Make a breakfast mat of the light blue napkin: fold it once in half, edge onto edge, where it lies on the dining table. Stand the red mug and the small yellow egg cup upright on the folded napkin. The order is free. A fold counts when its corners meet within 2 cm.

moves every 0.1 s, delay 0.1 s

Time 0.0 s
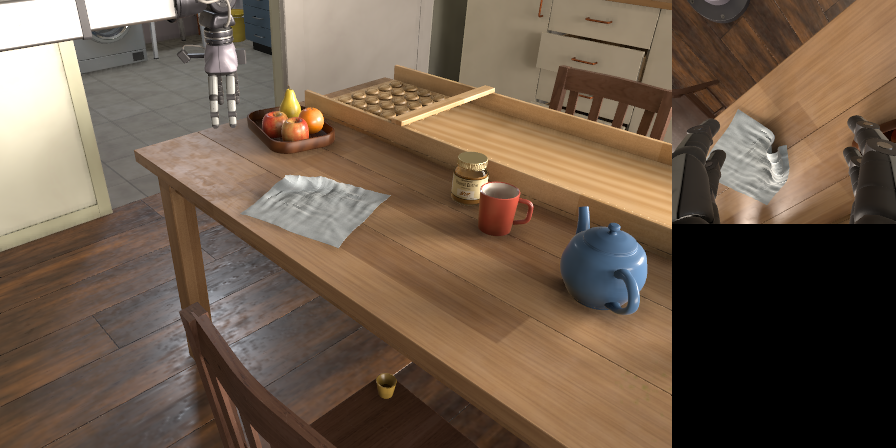C531 R440614567500600500491500600126t518426647i518574647m482574647r482426647e421553551

hold
R506500501t500506500i500494500m500494500r500506500
R516500503500499500500t500512500i500489500m500489500r500511500
R530500506500497500500t500511500i500489500m500489500r500511500
R541500508500496500500t500509499i500490499m500490499r500510499
R547500510500495500500t500506500i500489500m500489500r500511500
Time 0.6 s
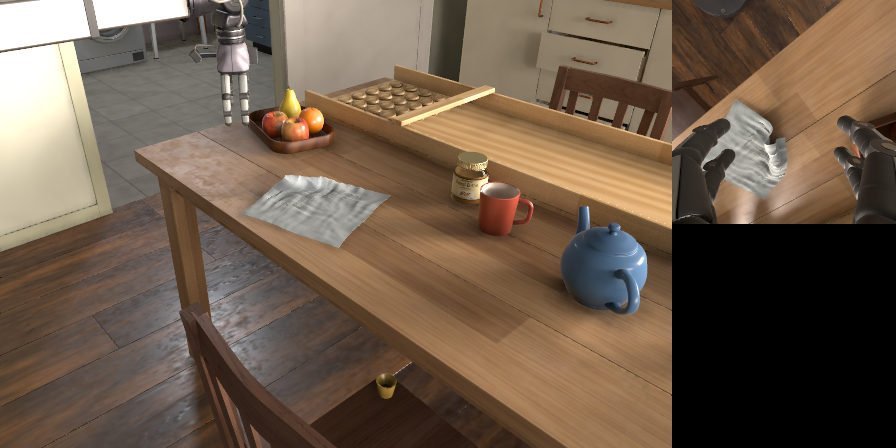C531 R450614569500600500488500599105t518440647i518560647m482560647r482440647e431553553

R551500511500495500500t500505500i500489500m500489500r500511500
R551500510500496500500t500505500i500488500m500488500r500512500
R549500509500496500500t500507500i500489500m500489500r500511500
R539500508500496499500t500508500i500489500m500489500r500511500
R529500506500497499500t500508500i500488500m500488500r500512500
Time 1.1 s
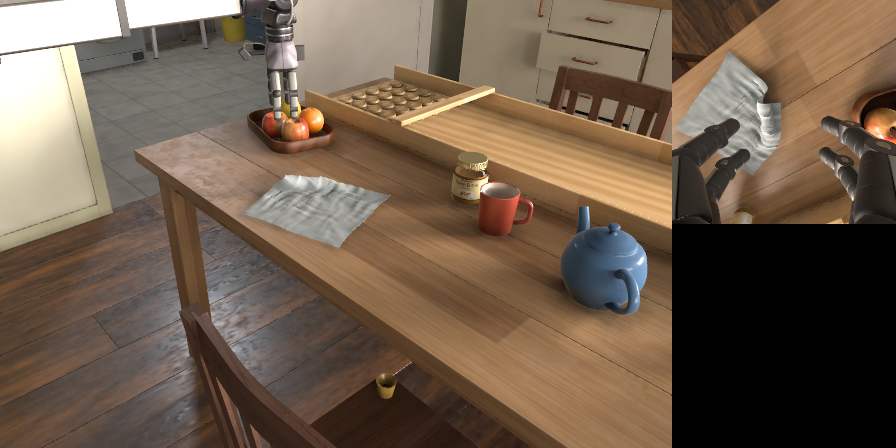C531 R475614574500600500480500598077t518450647i518543647m482543647r482457647e455553559

R518500504t500509500i500488500m500488500r500512500
Rt500509500i500488500m500488500r500512500
R501500500t500509500i500488500m500488500r500512500
Rt500511500i500494500m500494500r500506500
R500500500t500512500i500495500m500495500r500505500
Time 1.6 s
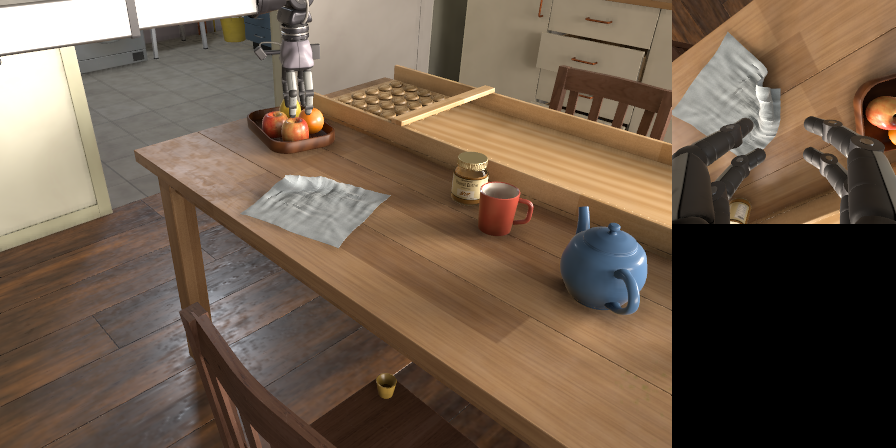C531 R479614574500600500479500598045t518465647i518526647m482526647r482474647e459553560

Ri500499500m500499500r500501500
R500501500t500510497i500482494m500482494r500518494
R500505500t500503500i500499500m500499500r500501500e500506500
R500512500t500508498i500490497m500490497r500510497e500512500
R500520500t500500501i500508502m500508502r500492502e500519500
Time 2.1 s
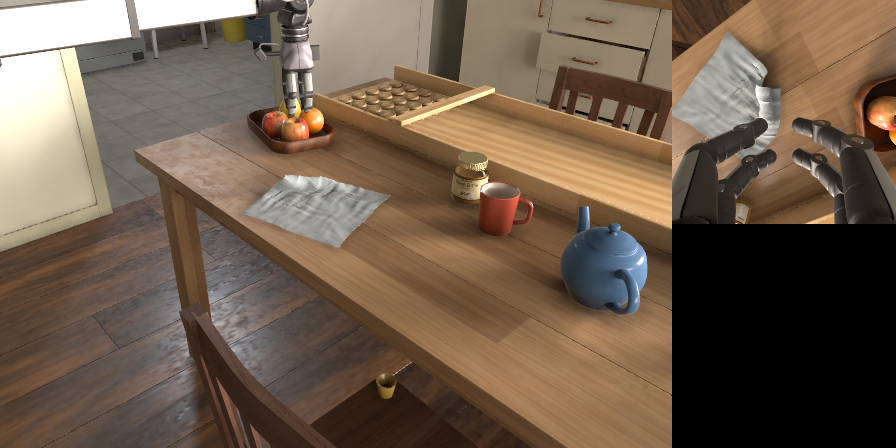C531 R479616574500600500479500598024t518477646i518518645m482518645r482482645e459555560

R500526500e500523500
R500531500e500524500
R500530500e501524500
R500530500e500523500
R500529500e500523500
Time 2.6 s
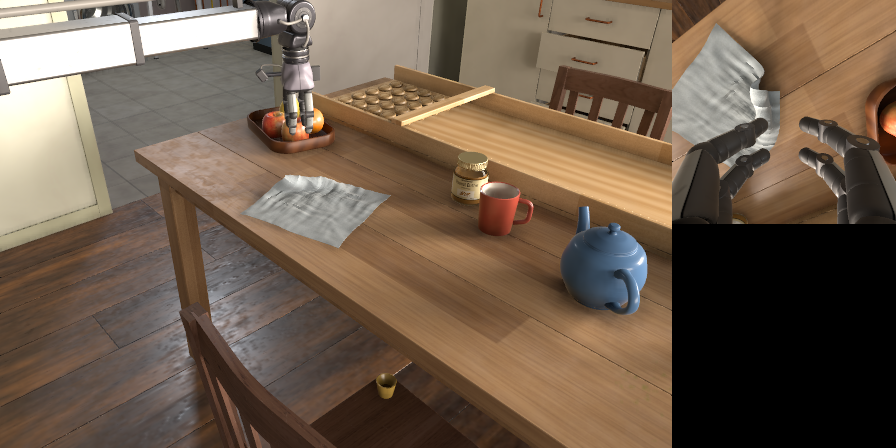C531 R479629574500600500479500598031t518477646i518524646m482524646r482476646e459567560

R500530500e500523500
R500531500e500524500
R500530500e500523500
R500530500e500523500
R500531500e500524500
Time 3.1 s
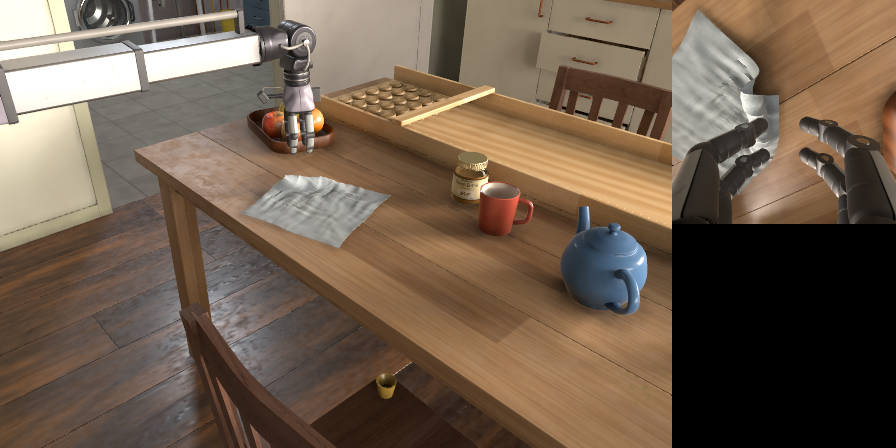C531 R479641574500600500479500598031t518477646i518524646m482524646r482476646e459580560

R500530500e500524500
R500526500e500524500
R500519500e500519500
R500510500e500510500
hold
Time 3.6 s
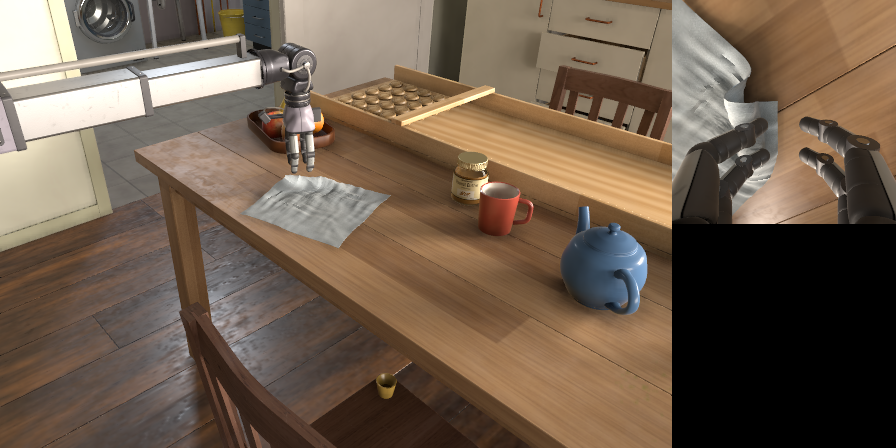C531 R479651574500600500479500598031t518477646i518524646m482524646r482476646e459590560

hold
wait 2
R500502500
R500508500e500508500
R500517500e500516500
R500523500e500522500
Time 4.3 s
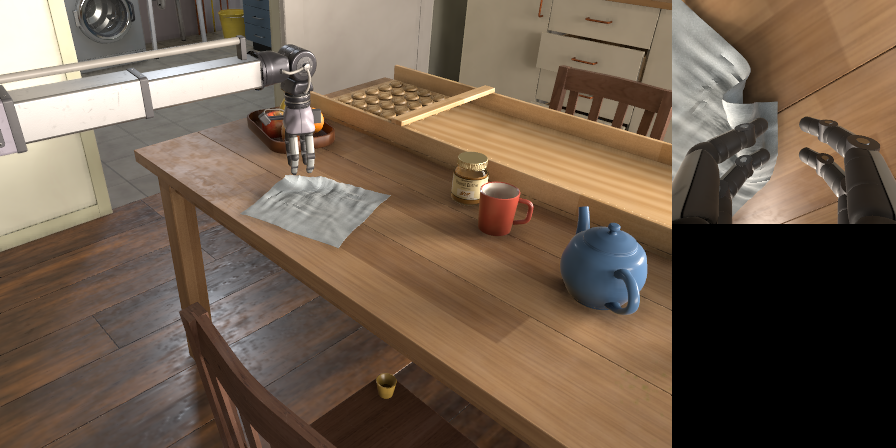C531 R479653574500600500479500598031t518477646i518524646m482524646r482476646e459593560

R500523500e500523500
R500518500e501518500
hold
hold
hold
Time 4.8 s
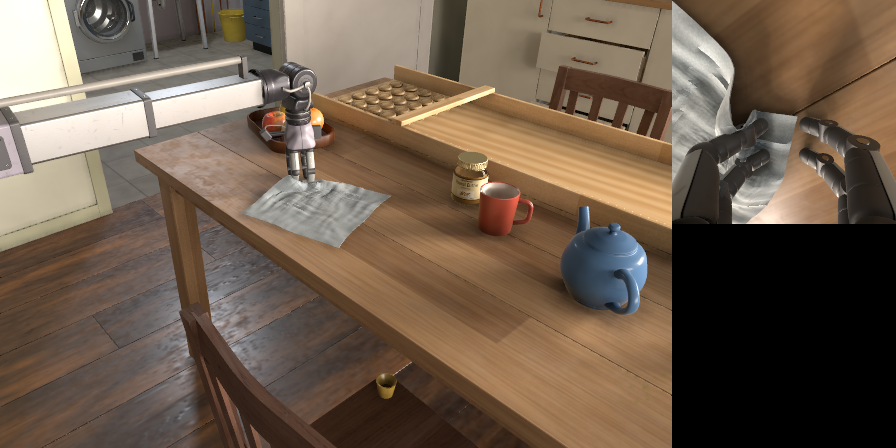C531 R479661574500600500479500598031t518477646i518524646m482524646r482476646e459600560

Rt500499501
Rr500500501
hold
hold
R500501501t500499500
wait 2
Rt500498500
R500501500
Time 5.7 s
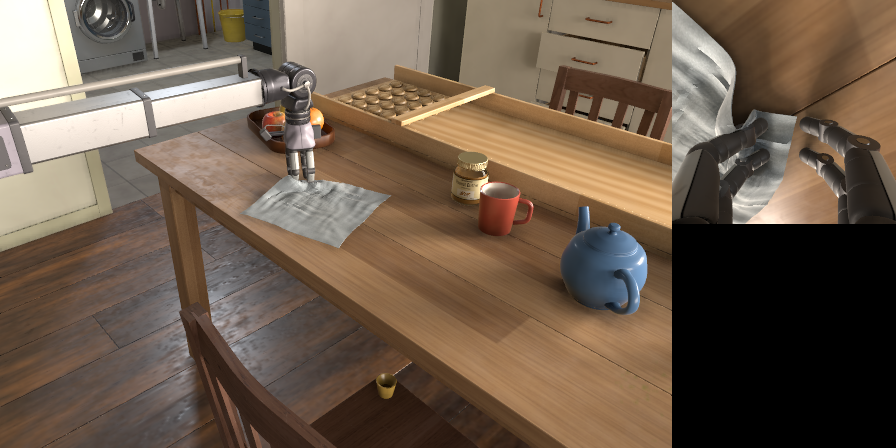C531 R479661574501600499479501598033t518475646i518524646m482524646r482476646e459600560

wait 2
R502501506501506501500r500499501
R504501512501513501500t500500501
R506501517501518500500t500501500i500499500m500499500r500502500
R507501518500519500500t500506498i500492498m500492498r500510498
R508502518500520500500t500511496i500485495m500485495r500517495
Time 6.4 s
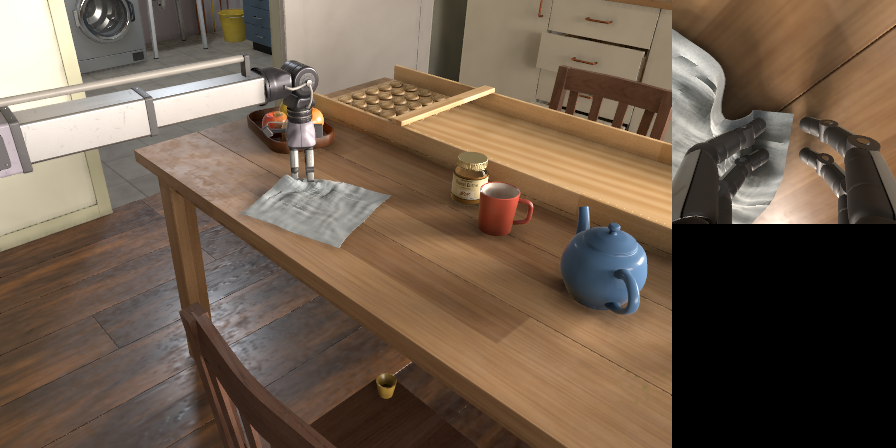C531 R481661579501600500497500600032t518475647i518523646m482523646r482476646e461600565

R509501516501520501500t500510497i500486496m500486496r500515495
R509500514501520500500t500505500i500494499m500494499r500506499
R509499514501520500500t500501501i500500501m500500501r500499501
R510500514500520500500t500491503i500514504m500514504r500485504
R511500513500519500500
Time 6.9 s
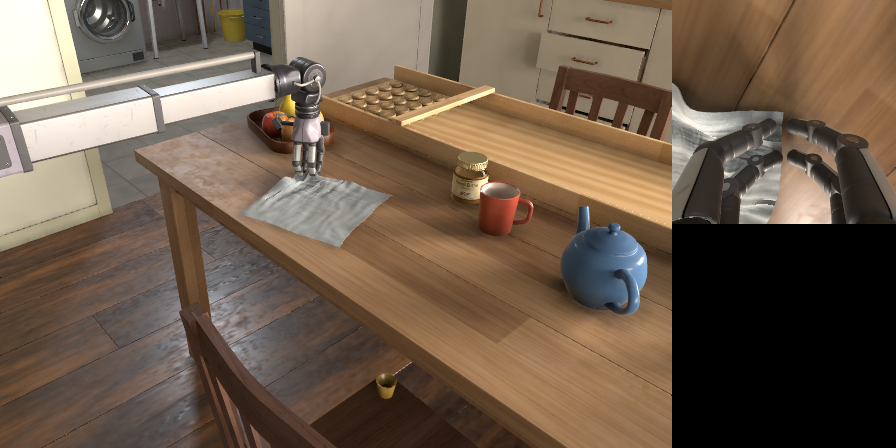C531 R485662587500600500532500595011t518485645i518512643m482511643r482489643e466600572

R511500512500518500500t500492501
R509501511500516500500t500496501
R506501508r500498501
R503501504501503499500r500499501
Rr500499501
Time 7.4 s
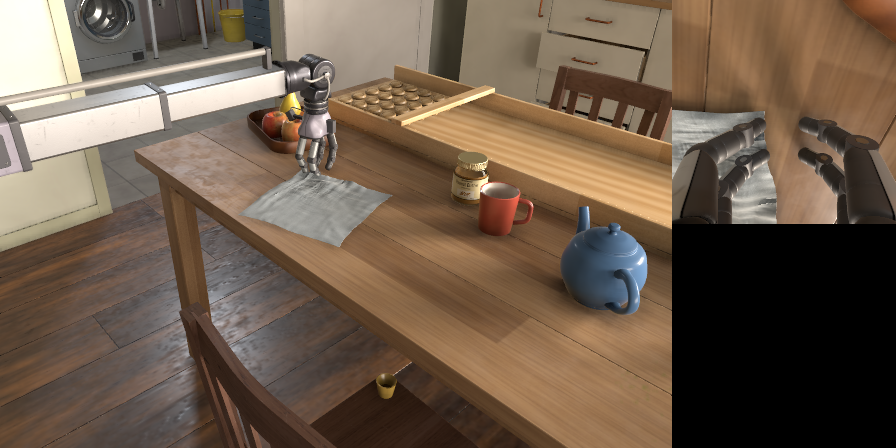C531 R489661591499600499554501584033t519474647i518523646m482523646r482476646e470600577

Rt500501500
R501501501t500502500
R500496501e499495500
R500488501e499487500
R500481500e499480500
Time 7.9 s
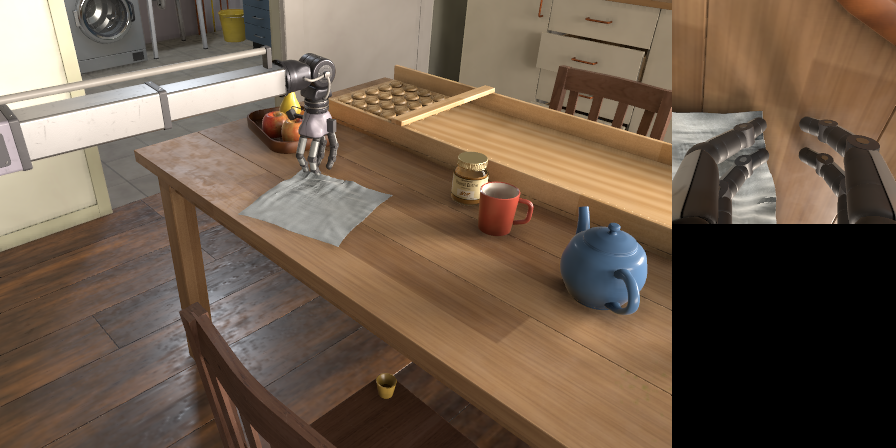C531 R490660592500600500554500584032t519476647i518524646m482524646r482475647e470598576

R500480499500500500500r500501500e500480500
R500487500e500487500
hold
hold
hold
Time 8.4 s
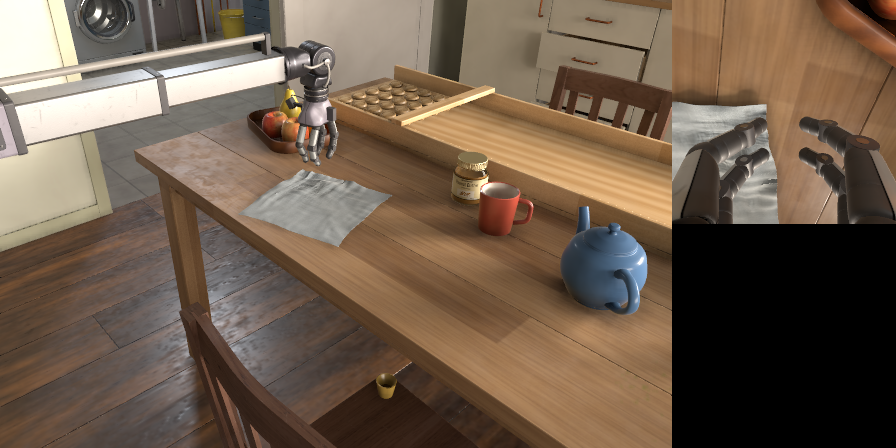C531 R490654591500600500554500584032t519476647i518524646m482524646r482476647e470592576

hold
hold
R496500495
R491500490500499500500
R487500485
R487500485500499500500
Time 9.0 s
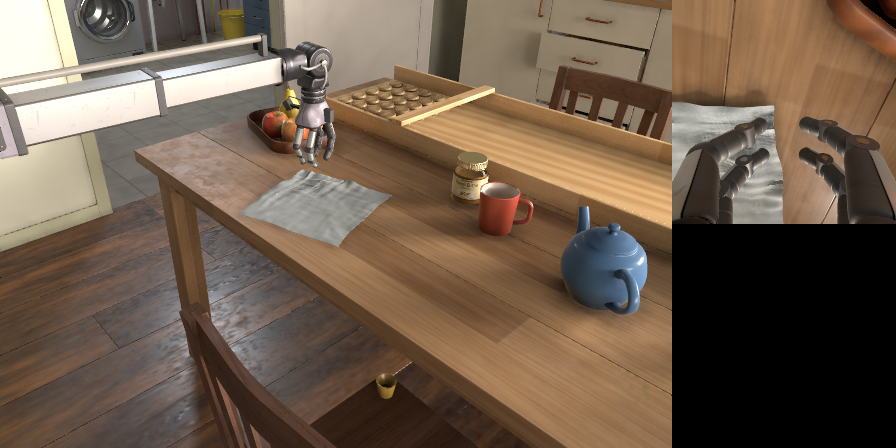C531 R487654588500600500554500584032t519476647i518524646m482524646r482476647e467592573

R489500486
R491500489500499500500
R494500493
hold
hold
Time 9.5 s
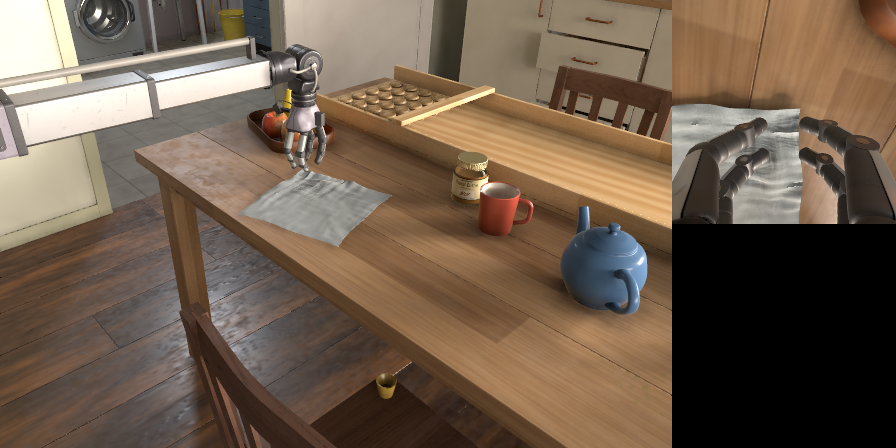C531 R483654583500600500553500585032t519476647i518524646m482524646r482476647e462592568

hold
R500503500
R500509500e501509500
R500517500e501517500
R500520500e501520500
R500517500e501517500
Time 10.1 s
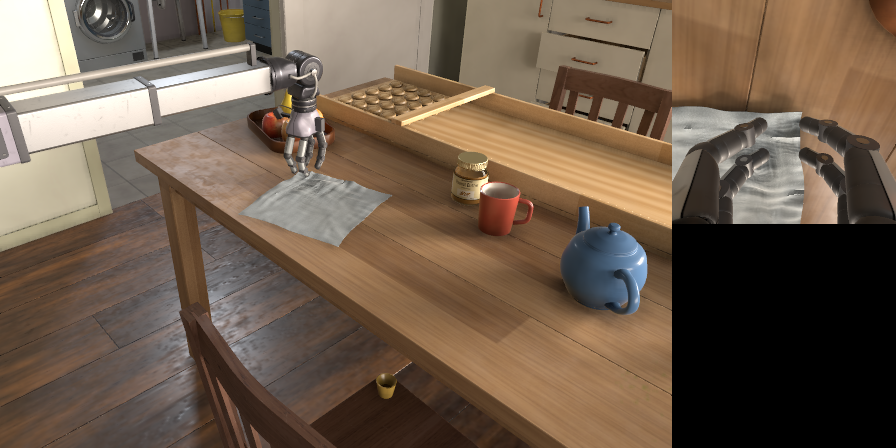C531 R483660583500600500553500585032t519476647i518524646m482524646r482476647e462598569

R500508500
hold
R501501501
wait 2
Rt500505500i500495500m500496500r500504500
hold
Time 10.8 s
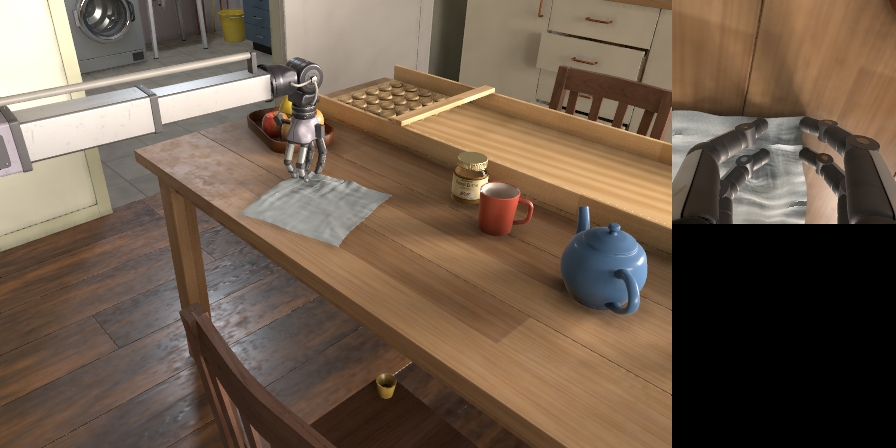C531 R482661583500600499553501585031t519477646i518524646m482524646r482477646e463600569

Rt500505500m500495500r500505500
Rt500504500i500495500m500495500r500504500
Rt500504500r500504500
Rt500504500i500495500m500495500r500504500
Rt500504500i500495500m500495500r500504500
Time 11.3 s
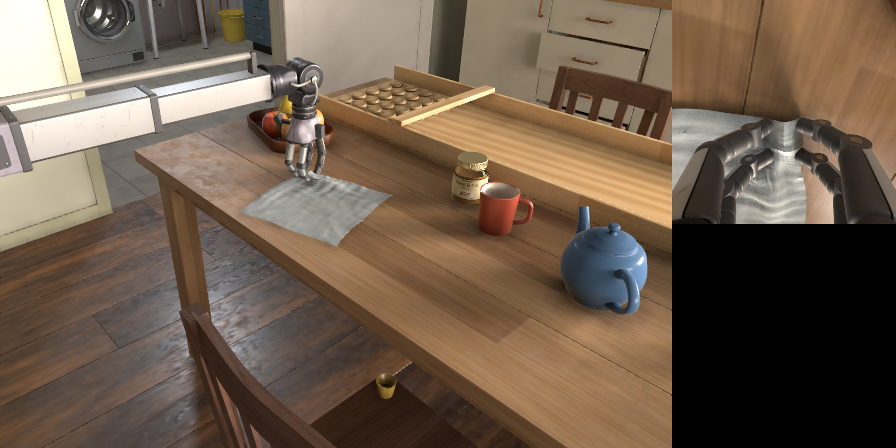C531 R482661583500600500553500585017t519484646i518517646m482517646r482483646e463600569

Rt500504500i500495500r500504500
Rt500504500i500495500m500495500r500504500
Rt500504500i500495500m500495500r500504500
Rt500504500i500495500m500495500r500504500
Rt500503501i500495500m500495500r500504501
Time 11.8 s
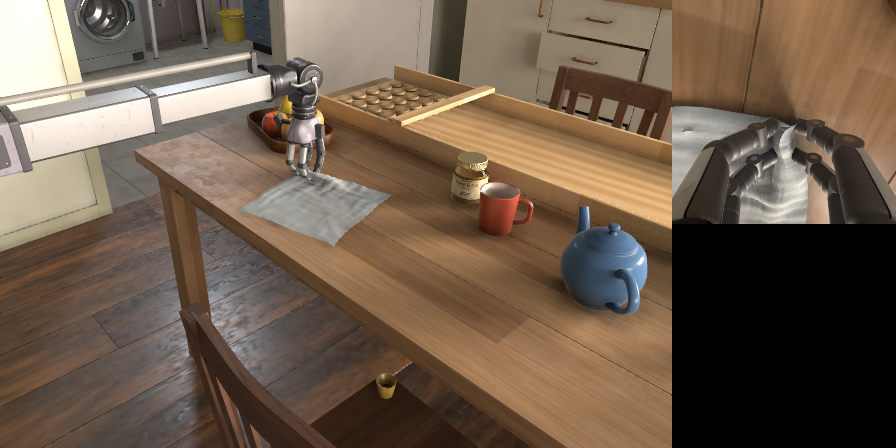C531 R483661584500600500553500585005t519490646i518511647m482511647r482488646e463600569

Rt500504501i500495500m500495500r500504501
Rt500504500i500494500m500494500r500505500
Rt500499500m500494500r500505500
Rt500499499i500492499m500493499r500506499
Ri500492499m500497499r500502500
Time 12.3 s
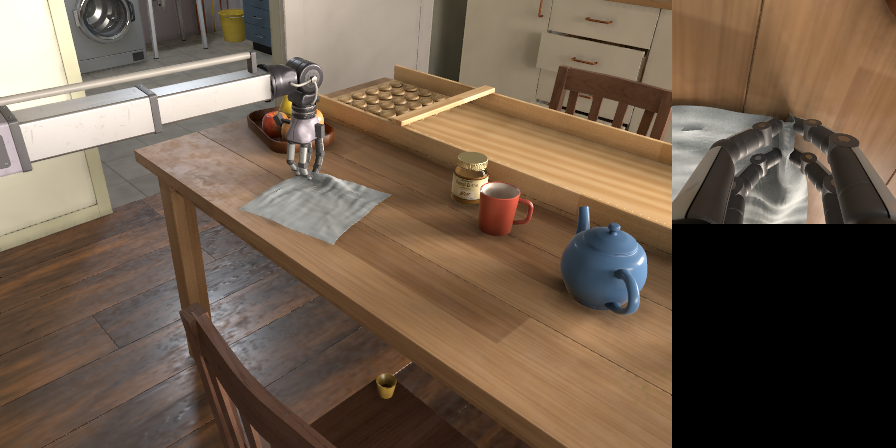C531 R482661583500600500553500585001t519491647i518509648m482508648r482491647e463600569

Ri500492499r500502499
Rt500514494i500480489m500478489r500521490
Rt500527485i500464474m500462474r500537475
Rt500536476i500454459m500453459r500548461
Rt500535476
hold
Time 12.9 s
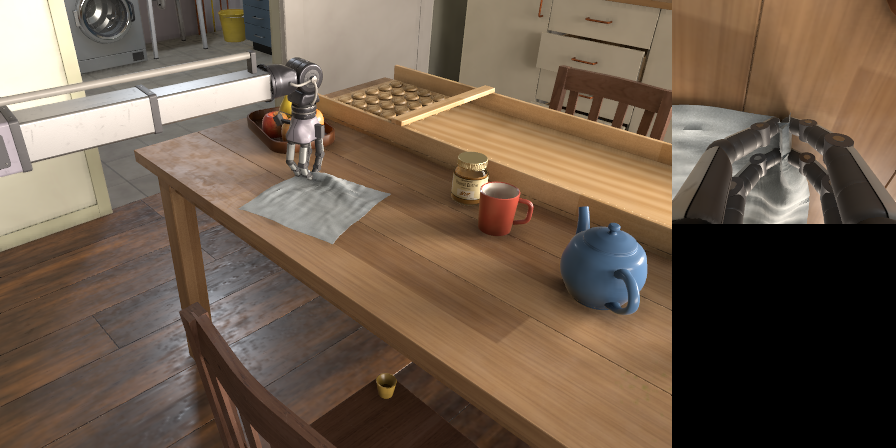C531 R483661583500600500553500585000t519492646i518506647m482506647r482491646e463600569

Rr500546462
hold
Rr500546463
Rt499532478
hold
R501499500
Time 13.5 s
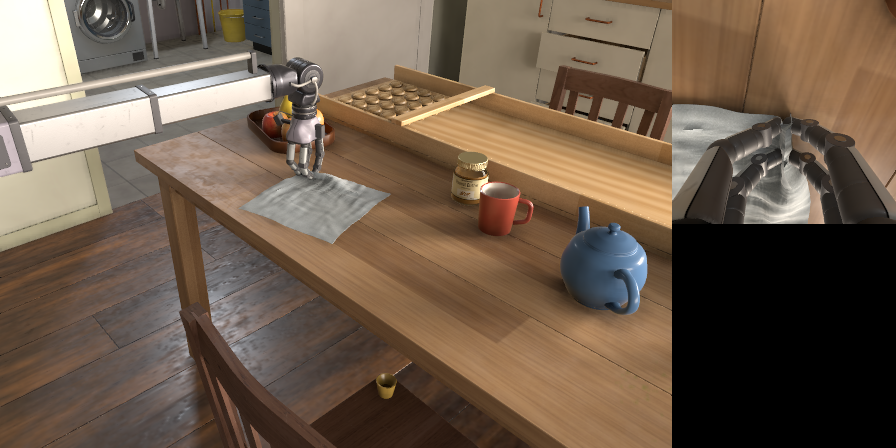C531 R482661583499600500553500585000t519494645i518507647m482506647r482493646e463600568

R501496500e499495501
R501495500e499494501
hold
hold
hold
